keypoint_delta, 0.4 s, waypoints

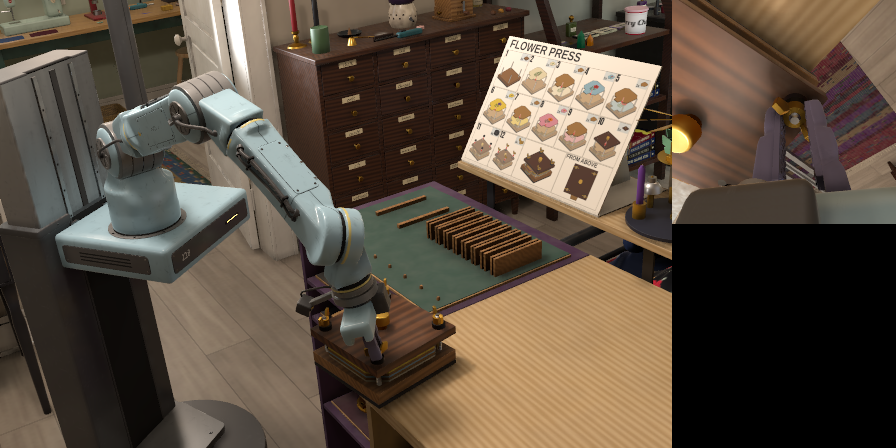R -8 691 1026, 23 97 -3, -12 0 -99, 15. Base. Camera 788, -4 42 90, 100 10 0

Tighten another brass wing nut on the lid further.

R503500507498500473493500505
